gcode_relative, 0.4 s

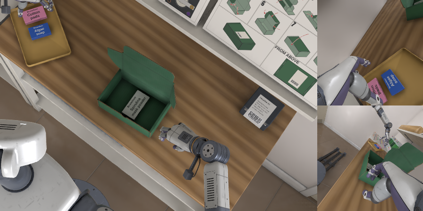R 449 -212 975, 1 21 -98, 3 98 21, 36, tips 15 21 124, 24 72 125, 6 72 125, -10 41 66, -21 39 60. L 554 506 965, -1 -1 -100, -83 56 0, 96, tips 15 12 123, 24 -105 125, 7 -107 126, -10 -40 66, -21 -39 60. Base. Camera 64 -320 2385, 31 15 -94, 60 -80 7

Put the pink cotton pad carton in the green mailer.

T1 G91 G1 X0.0 Y0.0 Z0.0 A0.0 B0.0 C0.0 S36.3
T2 G91 G1 X10.8 Y36.0 Z-19.4 A0.0 B-0.2 C3.7 S96.0
